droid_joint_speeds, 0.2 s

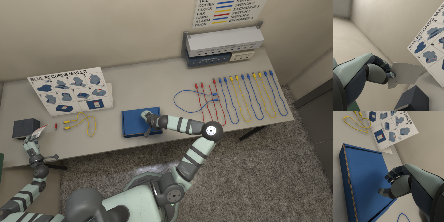R joints 131 59 44 128 41 17 -49, 470 -213 987, 4 1 -100, 94 34 4, 28, tips 13 19 105, 18 59 105, 3 60 105, -11 60 102. L joints 107 68 22 106 -66 37 -103, 580 404 1037, 85 12 -51, -50 -7 -86, 0, tips 13 -33 104, 17 -42 105, 4 -42 105, -10 -38 102. Torso joints 764. Base. Camera 95 -200 2084, 33 -12 -94, -35 -93 0

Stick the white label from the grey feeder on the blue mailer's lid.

[0.01, 0.04, -0.01, 0.01, 0.00, 0.00, -0.03, 0.65, 0.000, 0.000, 0.000, 0.000, 0.000, 0.000, 0.000, 0.000, 0.000, 0.000, 0.000, 0.000, 0.01, 0.00, 0.00, 0.03, -0.02, 0.01, -0.04, 1.00, 0.000, 0.000, 0.000, 0.000, 0.000, 0.000, 0.000, 0.000, 0.000, 0.000, 0.000, 0.000, 0.000, -0.036, -0.071, 0.10]
